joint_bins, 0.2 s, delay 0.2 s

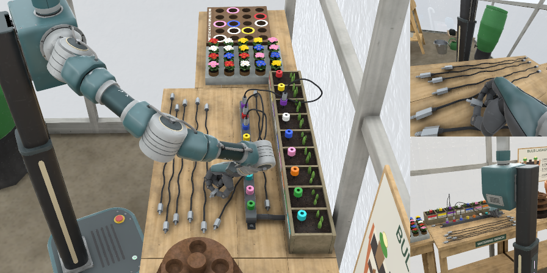R joints 57 62 -88 63 116 -91 -110, 368 -409 25, -34 -13 -93, -35 94 0, 3, tips 18 32 106, 19 57 107, 7 44 71, -10 40 63, -21 40 56. Torso joints 762. Base. Camera -40 -1353 1192, 28 69 -67, 92 -40 -3

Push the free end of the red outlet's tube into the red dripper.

130 129 127 129 129 128 129 0 128 128 128 128 128 128 128 128 127 128 128 127 128 128 127 128 128 128 128
